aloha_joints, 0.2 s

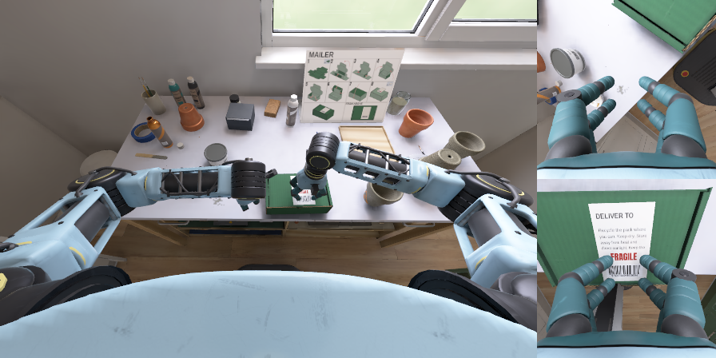R joints 55 42 -77 115 62 -91 158, 388 -122 849, 1 0 -100, 3 -100 0, 33, tips 18 -25 131, 19 25 131, -19 25 131, -19 -25 131. L joints 54 29 -81 127 37 -113 117, 367 85 896, 35 20 -91, -78 -47 -41, 31, tips 18 24 131, 19 -23 131, -19 -23 131, -19 24 131. Torso joints 712. Base. Head 1 60. Camera 120 1 1395, 50 1 -86, 1 -100 0
[0.938, 0.498, -1.410, 2.221, 0.646, -1.973, 2.048, 0.27, 0.018, 0.024, 0.131, 0.019, -0.023, 0.131, -0.019, -0.023, 0.131, -0.019, 0.024, 0.131, 0.965, 0.733, -1.341, 2.011, 1.081, -1.583, 2.762, 0.30, 0.018, -0.025, 0.131, 0.019, 0.025, 0.131, -0.019, 0.025, 0.131, -0.019, -0.025, 0.131, 0.712, 0.000, 0.000, 0.000, 0.012, 1.040]

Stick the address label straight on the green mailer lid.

[0.948, 0.499, -1.415, 2.217, 0.658, -1.975, 2.054, 0.28, 0.018, 0.024, 0.131, 0.019, -0.023, 0.130, -0.019, -0.023, 0.131, -0.019, 0.024, 0.131, 0.944, 0.725, -1.358, 1.984, 1.056, -1.555, 2.752, 0.30, 0.019, -0.025, 0.131, 0.019, 0.024, 0.131, -0.019, 0.026, 0.131, -0.019, -0.025, 0.132, 0.711, 0.000, 0.000, 0.000, 0.012, 1.040]
